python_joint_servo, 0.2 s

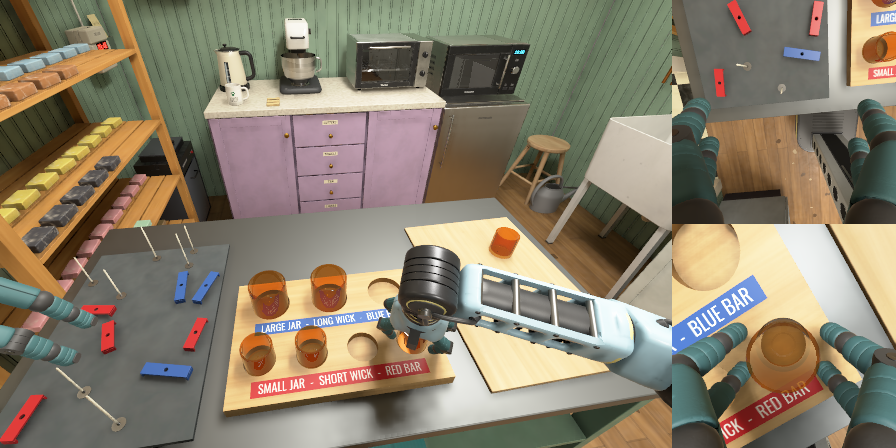R joints 62 44 -72 122 -127 101 6, 443 -155 59, 29 -14 -95, -43 -90 0, 56, tips 19 -36 131, 19 36 131, -19 36 131, -19 -36 131. L joints 152 92 -114 136 -72 109 -43, 322 320 266, 21 0 -98, 0 -100 0, 112, tips 19 66 131, 19 -66 131, -19 -66 131, -19 66 131. Torso joints 716. Base. Camera 139 -3 548, 78 -3 -62, -4 -100 0
right.servo_j([1.083, 0.766, -1.254, 2.131, -2.219, 1.767, 0.098])
right.gripper.move(0.056)
right.move_thumb(0.019, -0.036, 0.131)
right.move_index(0.019, 0.036, 0.131)
right.move_middle(-0.019, 0.036, 0.131)
right.move_ring(-0.019, -0.036, 0.131)
left.servo_j([2.654, 1.609, -1.987, 2.374, -1.253, 1.900, -0.749])
left.gripper.move(0.112)
left.move_thumb(0.019, 0.066, 0.131)
left.move_index(0.019, -0.066, 0.131)
left.move_middle(-0.019, -0.066, 0.131)
left.move_ring(-0.019, 0.066, 0.131)
torso.move(0.716)
base.move(0.000, 0.000, 0.000)

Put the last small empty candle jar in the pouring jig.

right.servo_j([1.114, 0.761, -1.225, 2.139, -2.176, 1.804, 0.095])
right.gripper.move(0.057)
right.move_thumb(0.018, -0.036, 0.131)
right.move_middle(-0.019, 0.037, 0.131)
